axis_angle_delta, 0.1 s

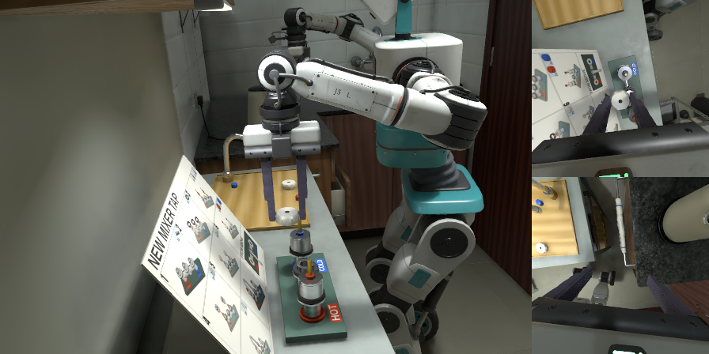R 400 -241 1070, 0 0 -100, 0 -100 0, 128. L 319 591 1013, 0 -1 -100, -99 -16 0, 44. Base. Camera 188 1274 1367, 22 -90 -37, -98 -20 -9

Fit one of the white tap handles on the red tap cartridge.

right position: 0.0 0.0 0.0
left position: -2.5 4.1 0.9; rotation: 0.12 0.16 0.98 2.5; gripper: 3.4
base: 0.0 0.0 0.0
